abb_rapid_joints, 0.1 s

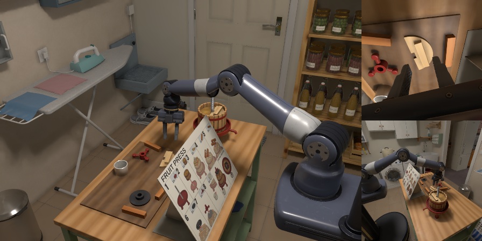R joints 18 76 31 14 81 58, 678 -148 115, -4 26 -97, -98 -18 0, 40. Torso joints 585. Base. Camera 127 927 942, 36 -77 -52, -91 -40 -3
MoveAbsJ [18.1,76.0,30.8,13.6,80.5,58.4], vmax, fine, tool0;
g_MoveTo 39.8;
Set_torso [585.5];
Set_base [0.0,0.0,0.0];

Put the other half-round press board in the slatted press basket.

MoveAbsJ [17.7,77.6,30.8,13.7,78.8,58.4], vmax, fine, tool0;
Set_base [0.0,0.1,0.0];
